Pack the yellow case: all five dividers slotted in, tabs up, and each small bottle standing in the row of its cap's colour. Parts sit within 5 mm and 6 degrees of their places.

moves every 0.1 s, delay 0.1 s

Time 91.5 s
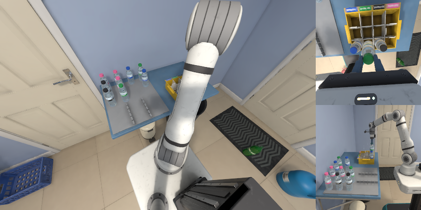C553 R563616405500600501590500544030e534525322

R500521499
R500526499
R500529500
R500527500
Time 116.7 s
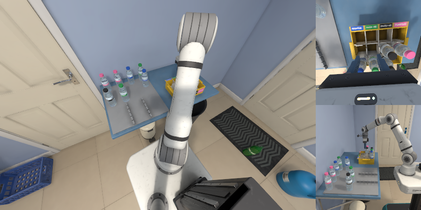C553 R545626421501600501590499544050e530532335

R445497486
R446497486
R446497486
R446497486
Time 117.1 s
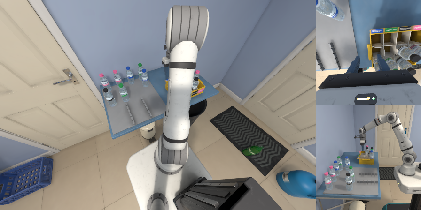C553 R523625415500600500590500544050e521528330

R445497485
R446497485
R446497486
R446498486
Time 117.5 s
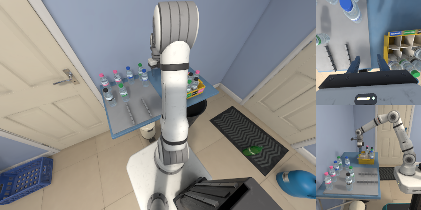C553 R500623409501600500590499544050e513526325

R445498486
R446497486
R446497486
R446498486
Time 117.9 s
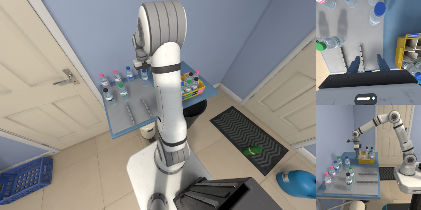C553 R475622403501600500590499544050e503526323

R445498486
R446497486
R447497486499500501500
R450498487
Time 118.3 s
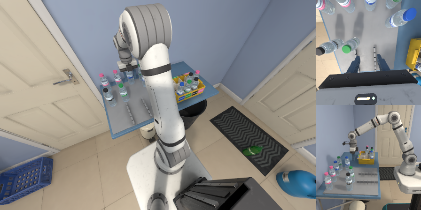C553 R455622398501600500590499544050e497527322

R462504490
R476509493
R489512497
R496510499
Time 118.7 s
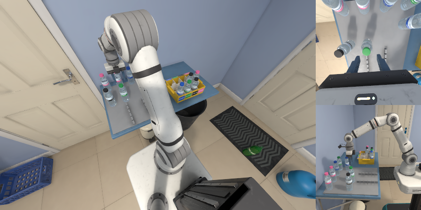C553 R439623394501600500590500544050e490530323

R500507500
hold
hold
hold
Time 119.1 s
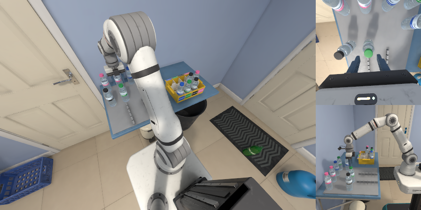C553 R438626393500600500590500544050e488530324

hold
R500510501
R500521502
R500525502
R500521501
